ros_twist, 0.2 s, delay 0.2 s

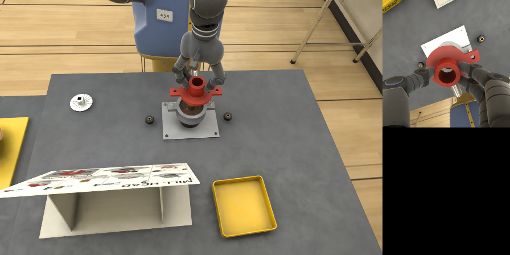R 563 69 202, 0 1 -100, -37 -93 -1, 42, tips 0 -33 176, 15 32 178, -15 32 178. Base. Camera 1050 8 763, -51 6 -86, 0 100 7

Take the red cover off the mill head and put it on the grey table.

twist: {linear: {x: -0.078, y: 0.203, z: -0.012}, angular: {x: 0.00, y: 0.00, z: 0.00}}
gripper: {position: 0.027}
thumb: {thumb_x: 0.000, thumb_y: 0.000, thumb_z: 0.000}
index: {index_x: 0.000, index_y: 0.000, index_z: 0.000}
middle: {middle_x: 0.000, middle_y: 0.000, middle_z: 0.000}
cmd_vel: {linear: {x: 0.000, y: 0.000}, angular: {z: 0.00}}
